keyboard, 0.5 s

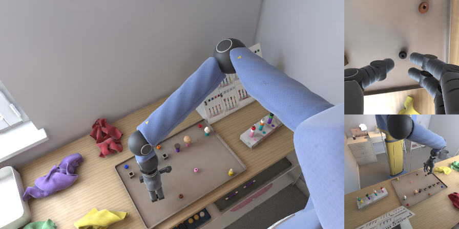R -146 1182 505, 0 100 0, 30 0 -95, 25, tips 0 -25 176, 15 23 178, -15 23 178. Base. Camera 1258, -5 79 61, 100 6 0

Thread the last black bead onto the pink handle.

> f36 i1 j1 x3 thumb 0 3 0 index 0 -1 0 middle 0 -3 0
